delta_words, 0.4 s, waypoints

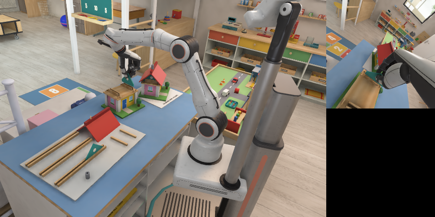R -161 623 1332, 0 100 0, 58 0 81, 0, tips 22 59 175, 30 82 178, 5 79 174, -14 57 94, -30 56 84. Base. Camera 819, 5 53 84, 100 -9 0

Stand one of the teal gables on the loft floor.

R down 4 tipaway 3 ccw 3 close 1t499517493i500494497m500493497r500500501l500500500 B500500500
